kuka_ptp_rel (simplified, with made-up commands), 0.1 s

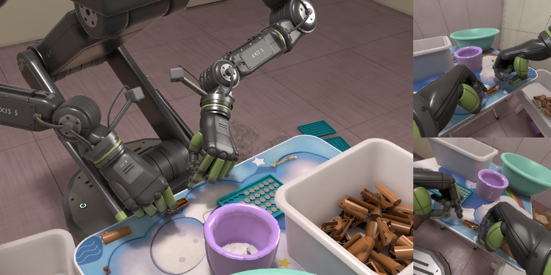R joints -18 54 -20 123 24 -41 54, 337 -225 27, 1 35 -93, 100 -2 0, 0, tips 17 41 104, 19 51 106, 7 44 65, -10 42 58, -22 41 52. L joints 36 17 -89 101 -8 -42 97, 342 -157 40, -4 -59 -81, -93 32 -19, 0, tips 21 -44 81, 17 -48 125, 6 -44 75, -10 -40 66, -22 -39 60. Torso joints 235. Camera 827 -602 624, -57 57 -59, 71 71 0

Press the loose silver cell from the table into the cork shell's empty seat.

R: SET_thumb({thumb_x 0.0, thumb_y -2.5, thumb_z 1.0})
R: SET_index({index_x 0.0, index_y 2.0, index_z 1.0})
L: PTP_REL {A1 0.01, A2 -0.02, A3 0.00, A4 0.04, A5 0.01, A6 -0.06, A7 0.00}
